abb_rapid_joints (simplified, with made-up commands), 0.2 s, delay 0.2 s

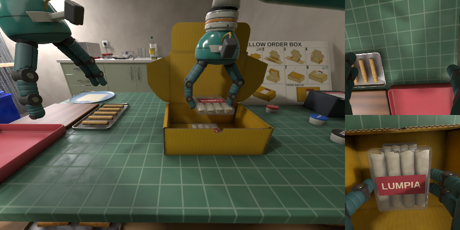R joints 88 44 -55 95 79 -100 -24, 506 -94 110, 1 0 -100, 0 100 0, 76, tips 0 -49 146, 12 45 147, -12 45 147. L joints 71 64 -35 118 84 -99 53, 454 198 149, 9 -13 -99, -98 18 -11, 126, tips 0 75 145, 12 -74 147, -12 -74 146. Torso joints 434. Base. Head 0 26. Camera 195 0 221, 90 0 -43, 0 -100 0
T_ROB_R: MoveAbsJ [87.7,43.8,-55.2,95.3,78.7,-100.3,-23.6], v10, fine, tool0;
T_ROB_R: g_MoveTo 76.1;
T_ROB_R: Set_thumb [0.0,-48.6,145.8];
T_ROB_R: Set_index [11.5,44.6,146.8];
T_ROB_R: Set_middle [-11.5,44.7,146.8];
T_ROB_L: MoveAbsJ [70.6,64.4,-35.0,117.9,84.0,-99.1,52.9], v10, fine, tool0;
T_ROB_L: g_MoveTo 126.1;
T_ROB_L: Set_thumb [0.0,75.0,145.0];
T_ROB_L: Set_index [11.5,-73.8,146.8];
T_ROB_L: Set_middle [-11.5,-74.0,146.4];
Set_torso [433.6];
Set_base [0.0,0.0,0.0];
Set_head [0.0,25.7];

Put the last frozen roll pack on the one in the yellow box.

T_ROB_R: MoveAbsJ [84.1,42.9,-59.1,94.2,74.7,-94.7,-24.5], v200, fine, tool0;
T_ROB_R: g_MoveTo 61.3;
T_ROB_R: Set_thumb [0.0,-24.8,143.1];
T_ROB_R: Set_index [11.5,25.3,144.8];
T_ROB_R: Set_middle [-11.5,25.4,144.8];
T_ROB_L: MoveAbsJ [70.9,64.5,-34.8,118.1,84.2,-99.3,53.1], v10, fine, tool0;
T_ROB_L: Set_thumb [0.0,75.7,145.7];
T_ROB_L: Set_index [11.5,-73.7,146.9];
T_ROB_L: Set_middle [-11.5,-73.9,146.5];
Set_torso [432.3];
Set_head [0.1,25.7];
